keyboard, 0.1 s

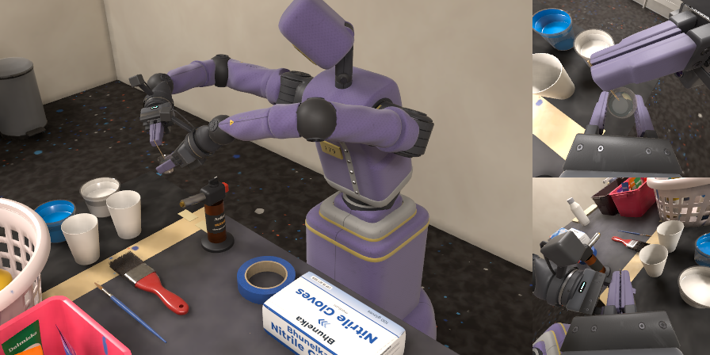R -266 619 1186, 5 30 -95, -98 21 1, 1. L -252 687 1196, -78 58 24, 29 0 96, 35. Camera 792, -2 52 85, 100 4 0

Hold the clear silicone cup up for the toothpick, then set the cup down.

R> d1 f6 w1 x1 L> x2
